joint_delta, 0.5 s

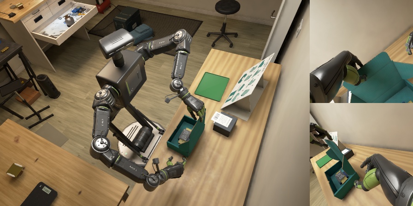R joints 101 59 -125 65 -3 60 146, 538 -302 1030, -27 77 -58, 94 35 3, 30, tips 15 16 124, 15 78 125, 6 43 74, -10 41 66, -21 39 60. L joints 121 11 -115 100 49 -52 100, 562 -81 1129, 38 -17 -91, -88 24 -42, 14, tips 15 -27 124, 15 -68 125, 6 -43 74, -10 -40 66, -21 -39 59. Torso joints 448. Base. Camera 751 -705 2138, -36 49 -79, 87 47 -11

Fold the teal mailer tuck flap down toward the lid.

R500500500500500500500501t500500500i500501500m500500500r500500499l500500500 L500500500500500500500489t499492500i500509500m500500500r500500500l500500500 B500500500
